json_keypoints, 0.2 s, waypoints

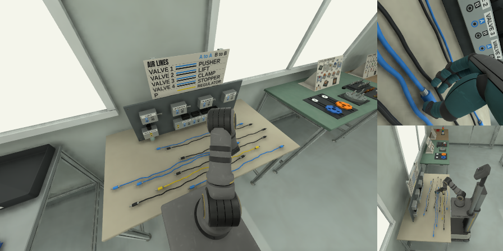R 393 -285 19, 9 -32 -94, 100 0 10, 23, tips 13 21 104, 20 57 105, 6 57 105. Base. Camera 14 126 759, 64 -27 -72, -40 -92 0
{"arm": {"points": [381.4, -246.4, 132.4, 371.1, -285.2, 17.2, 414.1, -285.1, 21.5], "thumb": [12.9, 21.4, 104.4], "index": [20.3, 57.3, 104.9], "middle": [5.5, 57.2, 105.0]}, "base": [0.0, 0.0, 0.000]}

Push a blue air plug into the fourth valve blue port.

{"arm": {"points": [381.7, -247.1, 125.3, 371.5, -285.6, 10.0, 414.7, -285.3, 14.3], "thumb": [12.7, 21.6, 104.1], "index": [20.3, 57.5, 105.0], "middle": [5.5, 57.7, 104.8]}, "base": [0.0, 0.1, 0.000]}
